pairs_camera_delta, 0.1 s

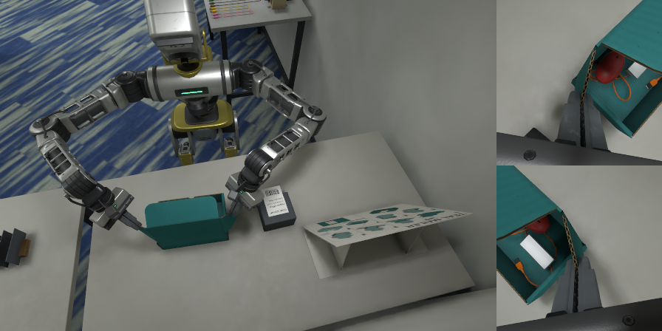R -347 184 813, 43 65 63, -44 76 -48, 2. L -45 146 834, -35 74 58, -66 -63 40, 2. Base. Camera 979, 0 -53 -84

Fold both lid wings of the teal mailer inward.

R: position x=+5 y=-7 z=+5 rotation rx=-0.2 ry=+5.2 rz=+7.4 grip=-1 | L: position x=-6 y=-5 z=+5 rotation rx=-0.7 ry=-4.7 rz=-7.7 grip=-1 | base forward=+0 left=+0 turn_left=+0.0
